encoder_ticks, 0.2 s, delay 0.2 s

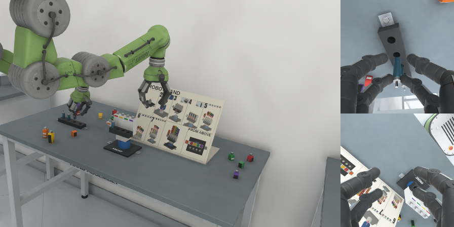R joints 11 -9 88 34 120 148 -31, 517 -284 1050, 0 0 -100, -76 65 0, 48, tips 19 -32 146, 18 32 147, -18 32 147, -18 -32 146. L joints -6 20 23 47 11 -104 26, 605 240 846, 9 36 -93, -97 23 0, 26, tips 18 21 147, 18 -21 147, -18 -12 148, -18 12 148. Torso joints 793. Base. Camera -448 -895 1442, 82 45 -35, 51 -86 9
2176,1950,3048,2431,3412,3733,1694,48,19,-32,146,18,32,147,-18,32,147,-18,-32,146,1985,2273,2306,2580,2171,866,2342,26,18,21,147,18,-21,147,-18,-12,148,-18,12,148,793,0,0,2048

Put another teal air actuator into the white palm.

2176,1950,3047,2431,3412,3732,1694,48,18,-31,147,18,32,147,-18,32,147,-18,-31,146,1859,2090,2479,2737,2273,663,2395,26,18,21,147,18,-21,147,-18,4,141,-18,-4,141,793,0,0,2048
